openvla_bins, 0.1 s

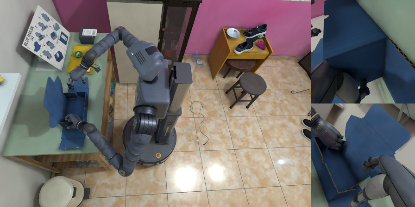R -512 -118 1203, -26 62 74, -67 44 -60, 77, tips 15 0 126, 23 92 125, 6 92 125, -10 40 66, -21 39 60. L -584 130 1166, -93 32 20, 20 87 -45, 0, tips 18 -36 106, 20 -50 104, 6 -47 62, -10 -43 55, -22 -42 50. Base. Camera 1184, 8 -47 -88

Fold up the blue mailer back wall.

124 119 132 125 117 117 168 128 128 128 128 124 128 128 125 128 128 128 128 128 128 128 128 128 128 128 128 128 0 128 128 128 128 128 128 128 128 128 128 128 128 128 128 128 128 128 128
